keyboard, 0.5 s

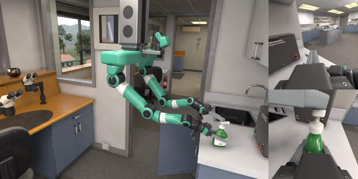R 546 568 957, 91 40 -11, -11 -1 -99, 49. L 528 448 964, 46 11 -88, -89 0 -46, 0. Base. Camera 1559, 1 28 96, 100 -3 0

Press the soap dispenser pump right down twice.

R> x10 L> f12 z5
